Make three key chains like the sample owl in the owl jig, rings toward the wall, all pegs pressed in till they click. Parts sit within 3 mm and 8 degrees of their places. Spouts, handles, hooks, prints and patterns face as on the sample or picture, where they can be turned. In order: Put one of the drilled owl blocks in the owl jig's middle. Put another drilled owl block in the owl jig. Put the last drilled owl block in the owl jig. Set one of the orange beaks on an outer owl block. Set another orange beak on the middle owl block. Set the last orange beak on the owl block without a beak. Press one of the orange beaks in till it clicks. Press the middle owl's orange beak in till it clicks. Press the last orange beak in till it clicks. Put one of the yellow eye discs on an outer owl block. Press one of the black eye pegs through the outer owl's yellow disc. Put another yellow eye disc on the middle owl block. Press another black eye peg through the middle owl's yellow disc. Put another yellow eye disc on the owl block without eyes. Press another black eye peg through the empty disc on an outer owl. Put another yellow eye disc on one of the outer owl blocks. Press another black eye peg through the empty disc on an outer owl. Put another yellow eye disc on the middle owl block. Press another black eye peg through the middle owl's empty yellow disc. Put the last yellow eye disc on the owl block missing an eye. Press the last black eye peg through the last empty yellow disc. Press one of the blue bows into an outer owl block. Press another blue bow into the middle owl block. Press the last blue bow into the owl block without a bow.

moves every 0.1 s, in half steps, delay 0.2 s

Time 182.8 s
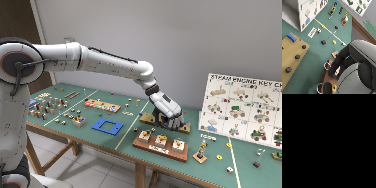C527 R533617393495599490592500462009t524545654i525589657m509561605r486557593l469556583e424525345

R517502562490446500500l501499501
R517504557490448500500
R512508548492454499500
R511512539493462497500
R505516524496472498500
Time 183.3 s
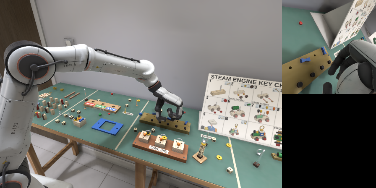C527 R538618408502597476599501511009t524545654i525589657m509562605r486557594l470555584e428528349

R501516512498482497500
R500512503500492497500
hold
hold
hold
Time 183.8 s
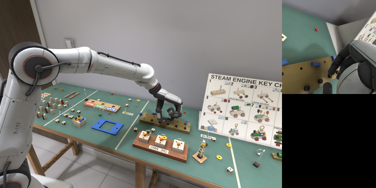C527 R540622413508596473596500530009t524545654i525589657m509562605r486557594l470555584e429529351

hold
R497504502
R496510505
R496516505
R497518502
R497516500
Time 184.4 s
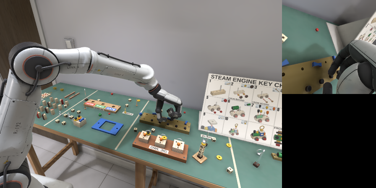C527 R539624414508596474596500529009t524545654i525589657m509562605r486557594l470555584e430529352

R499514498
R499510498
R499506498
hold
hold
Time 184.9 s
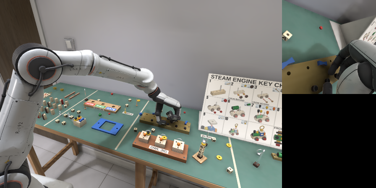C527 R539628414508596474596500529009t524545654i525589657m509562605r486557594l470555584e430530352

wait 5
Rt500505500i500495500
hold
Ri500495500
Rt501503500i501494500
hold
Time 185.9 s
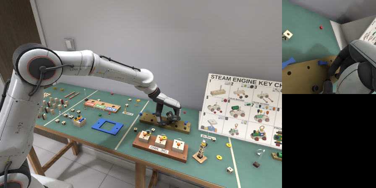C527 R539628414508596474596500529003t524549654i525585657m509562605r486557594l470555584e430530352

Rt500502500i501494499
Rt500503500i501494499
Rt500503500i500495500
Rt500501499i500498499
Rt501506496i501494495m500500497r500501497l500501497
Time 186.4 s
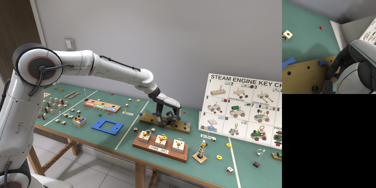C527 R539628414508596474596500529000t524551655i526579657m509562605r486557594l470555584e430530352

Rt502511494i502490493m500500495r500500496l501501496
Rt502512494i502489493r500500496
Rt502513494i502488494m500500495r500500496l501501496
Rm500500496r500500496
Rm500500496r500500496l501501497
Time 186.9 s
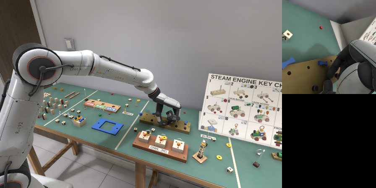C527 R539628414508596474596500529000t524551655i526578657m509562600r486557589l470557580e430530352

Rm500500496r500501496l500501497
Rm500500496r499501496l500501497
R499494498m500500496r499501496l500501497
R499486498m500500496r499501497l500501497
R499480498
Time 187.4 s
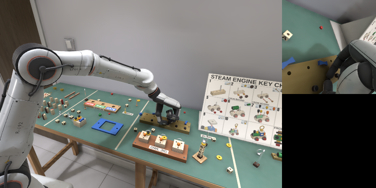C527 R539628414508596474596500529000t525551655i526578657m509562593r486558583l470558575e430529352

R497478500t501513494m500502498r500502498
R499474498500502500500
R499468498500506500500
R498460494500516500500m500500499r499502499
R496450484500528500500
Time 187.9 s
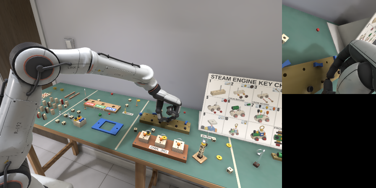C527 R539623414508596474596500528000t525551655i526578657m509564589r486560580l469559573e429529351

R489450461500540500500
R479462434498550501500
R473478411498558501500
R473490404498560501500
R473498408497556502500
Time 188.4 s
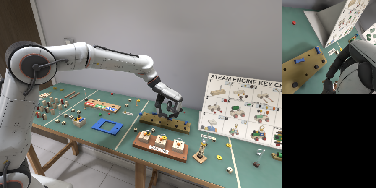C527 R535612401497597474599500489000t525551655i526578657m509564589r485561580l469559572e427527350

R475504422496546501500
R481510440496536501500
R489518461497526502500
R495518479497516502500
hold
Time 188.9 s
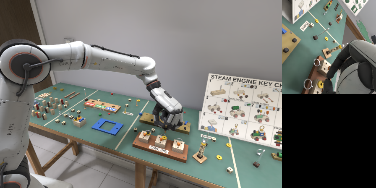C527 R529614383487596477587501452000t525551655i526578657m509564589r485561580l469559572e427527347

hold
R497498500
hold
hold
hold
R499502498502500503500
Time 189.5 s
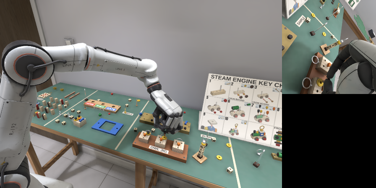C527 R529615382485596476586501449000t525551655i526578657m509564589r485561580l469559572e428527348

R499502496506500508500
R501502494507500510500
R501502494509500509500
R500504497
R499504498
R497504500
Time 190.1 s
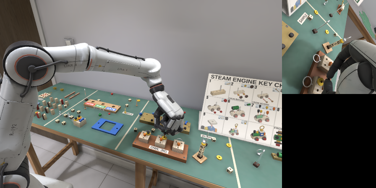C527 R529616382479596481586509450000t525551655i526578657m509564589r485561580l469559572e429527347

R497504500
R499504498
R499504498
hold
hold
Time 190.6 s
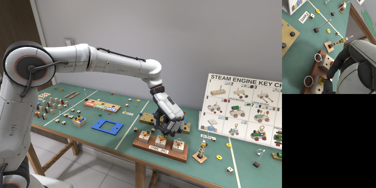C527 R529617382479596481586509450000t525551655i526578657m509564589r485561580l469559572e429527347

hold
R499498498t502519490i504483490m500500501
R500498497t502524486i505478486
R500502497t502525486i505477485
R499506498
R496508498t503526486i505476485
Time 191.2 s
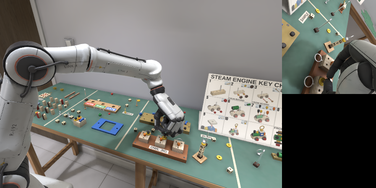C527 R529618382479596481586509450000t525551655i526578657m509564589r485561580l469559572e430528347

R496508498
R497508500
R497508500
hold
hold
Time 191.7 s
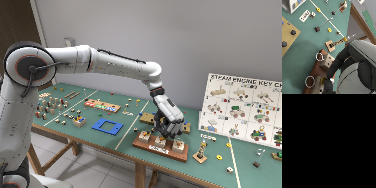C527 R529620382479596481586509450000t524551655i526578658m509564590r485561580l469559572e430528347

hold
R497508500
R496512498
R496514498
R495514496
R495516496
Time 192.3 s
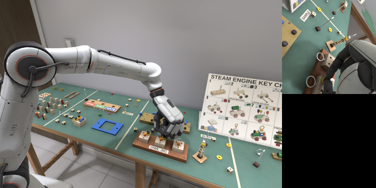C527 R529621382479596482586509450000t524551656i526578658m509564590r485561580l469559572e430528347

R495520496
hold
R495520496
hold
hold
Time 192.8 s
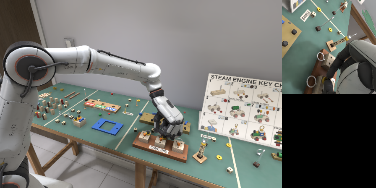C527 R529621382480596482586508450000t524551655i526578657m509564590r485561580l469559572e430528347

R498508497t501513493i502487493
R500498500t500501500i500499500
R500494500t500499500i500501500
Rt500498500i500502500
Rt500497500i500503500
Rt500494500i499508500m500499505r500499502l500499502
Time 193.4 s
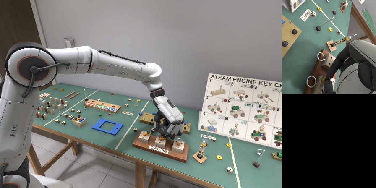C527 R529621382479596481586509450000t524550655i526579657m509564590r485561580l469559572e430528347

R499498498t500493499i499510499m500499508r500497509l500499505
R499496498t500496499m500500508r500499507l500498504
R499484498m500500508r500499504l501498507
R499470498500498500500m499499507r500500503
R504452499502494499500m499499506l500500504
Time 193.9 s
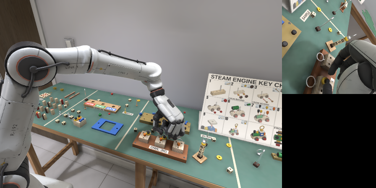C527 R529620382479596481586509450012t524543655i525589656m509563598r485559587l469557577e430528347

R513440498503490498500m500500503r500500503l501500502
R540440498505484494500m500500502r500500503l501500502
R569452497505482494500r500500503
R591470496506480495500l501499502
R598486496508480494500r500499502
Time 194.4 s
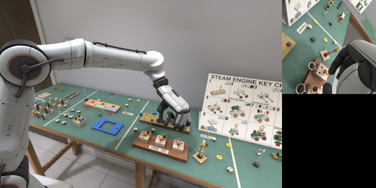C527 R538606381484597482591507460011t524543655i525590656m509562605r486558592l469556583e430527345

R601494494510480493500
R600498495510480493500
R603498495509480491500
R604500497509480491500
R604504494510480493500
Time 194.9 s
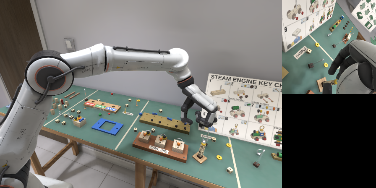C527 R563604381490599486597507476011t524543655i525590656m509562605r486557593l470555585e441533346

R601510494510480493500
R600520495510480493500
R595534495511480492500
R581556496511482492500
R564570496511482495500
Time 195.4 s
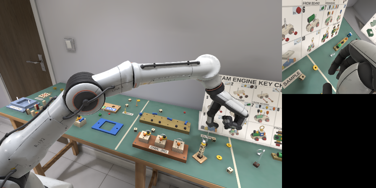C527 R594608379496600493600503498011t524543655i525590656m509562605r486557593l470555585e465552347

R545572497509484496500
R532564497508486494500
R520548498506490495500
R514534499505494496500
R507516500
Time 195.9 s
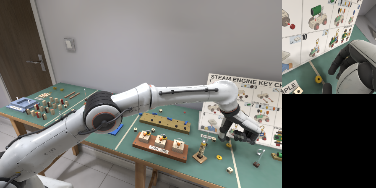C527 R605624379499600498599501511011t524543655i525590656m509562605r486557593l470555585e472562345

R502506499
hold
hold
hold
R496502505
R497510512
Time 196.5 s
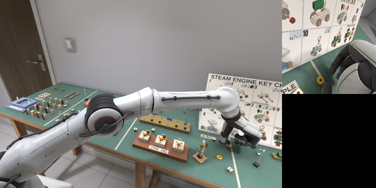C527 R607628379500600500599500512011t524543655i525590656m509562605r486557593l470555585e474564344

R495516514
R495518511
R497514507
R498514504
R498510501
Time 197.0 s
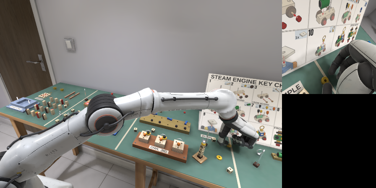C527 R607631382500600500599500512011t524543655i525590656m509562605r486557593l470555585e474565345

R497506500
hold
hold
hold
R499500498
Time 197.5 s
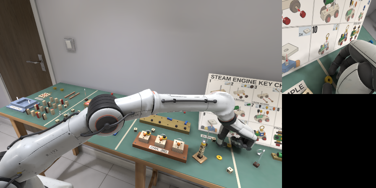C527 R607634382501600500599499512011t524543655i525590656m509562605r486557593l470555585e474565346

hold
R497502500
Ri499500501
R497500500
hold
Rt500503500i500498501
Rt500505500i500495500
hold
Rt500503500i500495500
Rt500502500i500496500
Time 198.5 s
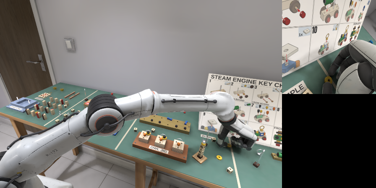C527 R607634382501600500599499512008t524546655i525588657m509562605r486557593l470555585e474565346

Rt500499499i500499499
Rt501501498i501498498m500500496r500500497l500501497
Rr500500496l501500496
Rt500503499i500497500m500500495r500500496l501501496
Rt500503500m500500495r500500496l501501496
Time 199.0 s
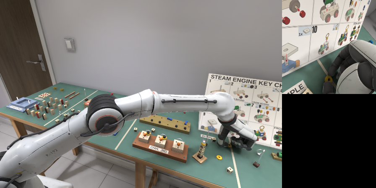C527 R607634382501600500599499512005t524547654i526585655m509562603r486557592l470556583e474565346

Rr500501496
Rm500500496r500501496l500501497
Rt501503499i501497499m500501496r500501497l500501497
Rr500501497
R497492500
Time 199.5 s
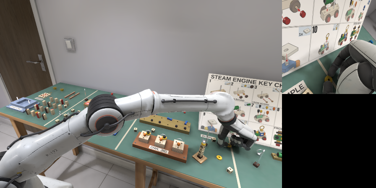C527 R607634382501600500599499512004t524548654i525584656m509562597r486558586l470557578e474565346

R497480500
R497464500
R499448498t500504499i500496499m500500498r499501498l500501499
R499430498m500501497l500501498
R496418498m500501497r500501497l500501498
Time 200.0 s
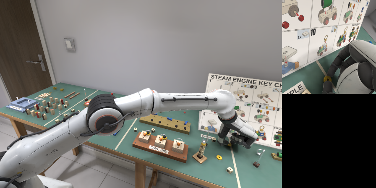C527 R607629382501600500599499512004t525548654i526584656m509563594r486559583l469558576e474564346

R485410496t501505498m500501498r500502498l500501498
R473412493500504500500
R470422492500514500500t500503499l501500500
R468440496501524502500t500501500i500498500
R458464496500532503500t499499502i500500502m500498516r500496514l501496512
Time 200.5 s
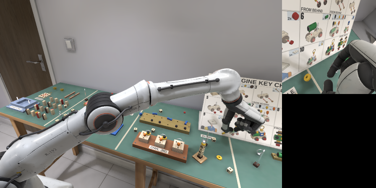C527 R604610381501600500599499511000t525552653i526580655m509564590r486561580l469560573e472562345

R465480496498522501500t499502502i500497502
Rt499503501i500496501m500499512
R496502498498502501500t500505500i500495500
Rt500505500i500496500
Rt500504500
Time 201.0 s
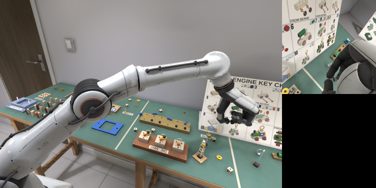C527 R597600381501600500600499493000t524555655i526577657m509561605r486557594l469556585e466553346

Rt500500499i500498498r500500499
R497490502500502500500t500497499i500500498
R493480507500504500500t500492500i499507499
R482480523500506500500t500489500i498513500r500500501
R472490543500508500500t500490500i498512500
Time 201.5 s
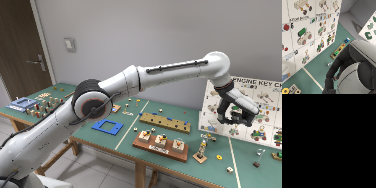C527 R597599381500600500600500491000t524555654i526576656m509561605r486557593l469556585e466554347

R466520552500512500500i499507500
R468556545500514500500
R476584532500514500500
R484592522500514500500
R489584515500514500500
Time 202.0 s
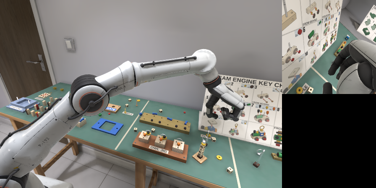C527 R590606392500600501598500481010t524544654i525589657m509562606r486557594l469556585e461550352

R491572511500512500500
R492554506500510500500
R495538504500506500500
R497518502
hold
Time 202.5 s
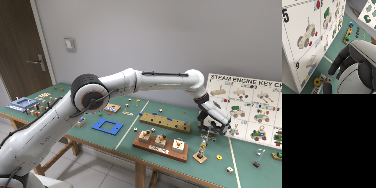C527 R588625395500600501596500471010t524544654i525589657m509562606r486557594l469556585e461552355

R497498500
hold
hold
R500502503
R501508509
R501514512
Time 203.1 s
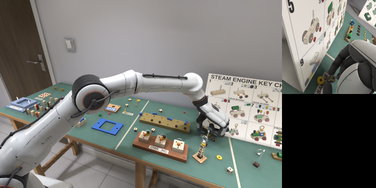C527 R588628396500600501595500470010t524544654i525589657m509562606r486557594l469556585e462553356

R501516509
R499516506
R500514503
R498510501
R499506498
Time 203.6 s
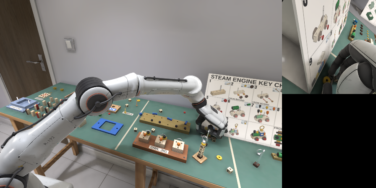C527 R589633399500600500595500470010t524544654i525589657m509562606r486557594l469556585e463556357

R499502498
hold
hold
R496500498
R496502498i500501500
hold
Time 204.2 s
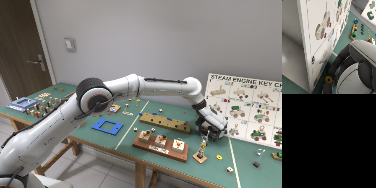C527 R589634399500600501595500470010t524544654i525589656m509562606r486557594l469556585e463556357

Ri500501501
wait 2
Rt501505500i500496501
hold
Ri500496500
R497502500t500502500i501495500
Rt500499500i500499500r500500499l501500499
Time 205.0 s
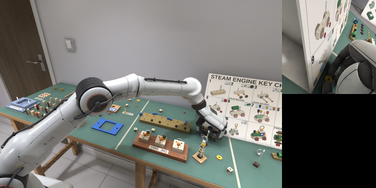C527 R589634398500600501595500470005t525548654i525586656m509561605r486557594l469556585e463556357

Rt500501499i500497499m500500496r500500496l501500497
Rm500499495l501500496
Rt500504499i500497499r500500496
Rt500503499m500500495r500500496l501501496
Rm500500495r500500496
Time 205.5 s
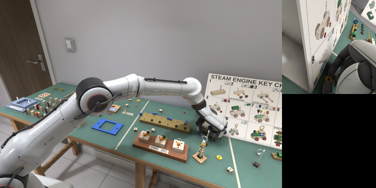C527 R589634399500600501595500470004t525548654i525585656m509561601r486557591l470556582e463556357

Rr500501496l500501497
R497496500m500501497r500501497l500501497
R497486500
R497472500m500502498r500502498l500501498
R499454498t501504499i501496499m500501498
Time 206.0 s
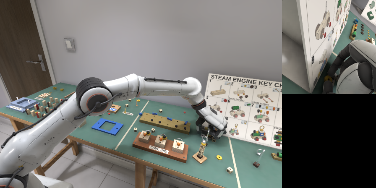C527 R589633399500600501595500470004t524548654i525584656m509562595r486557585l470558576e463556357

R499436498m500501497r499501498l500501498
R499420498m500501497r499501497l500501498
R497408500498502501500t501505498m500501497l500501498
R496406498498504501500i500496498r500502498
R480416490500512500500r500502498
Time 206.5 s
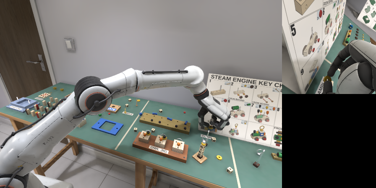C527 R589618399500600500595500470004t525548655i526584656m509564591r486559582l469559574e462555357

R454428474500522500500
R430446461500528500500
R413466452500532500500
R404488446498534501500
R402498443497534502500
